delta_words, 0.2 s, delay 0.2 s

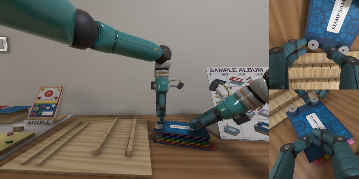R 197 148 416, -54 63 56, 72 -1 70, 0, tips 0 -5 145, 12 4 146, -12 3 146. L 106 140 515, 1 100 0, -15 0 -99, 33, tips 0 26 146, 12 -24 146, -12 -25 147. Base. Head 36 4. Camera 212, 0 8 100, 100 0 0

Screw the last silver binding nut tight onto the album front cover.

R right 1 down 3 near 1 tipaway 0t500503499i500498499m500500500 L right 2 up 1 ccw 53 close 1t500500500i500500500m500500500
